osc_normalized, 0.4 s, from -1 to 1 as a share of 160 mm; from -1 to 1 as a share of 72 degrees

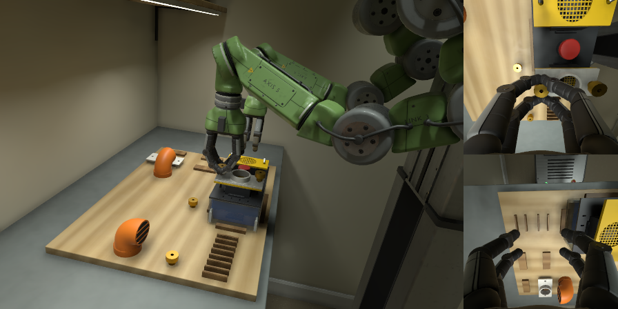R 361 -189 136, 0 1 -100, 0 100 1, 66, tips 18 -41 146, 18 41 146, -18 41 146, -18 -41 147. L 401 62 154, 0 0 -100, -100 4 0, 0, tips 19 5 146, 18 -5 146, -18 -2 145, -18 5 146. Base. Camera 277 735 473, 14 -91 -39, -98 -19 10

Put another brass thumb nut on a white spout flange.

[0.529, 0.023, 0.012, 0.000, 0.000, 0.000, -0.04, 0.000, 0.000, 0.000, 0.000, 0.000, 0.000, 0.000, 0.000, 0.000, 0.000, 0.000, 0.000, 0.018, -0.004, 0.076, -0.006, 0.000, 0.041, 0.61, 0.001, 0.155, 0.042, 0.000, -0.192, 0.060, 0.000, -0.213, 0.063, 0.000, 0.203, 0.060, 0.000, 0.000, 0.000]
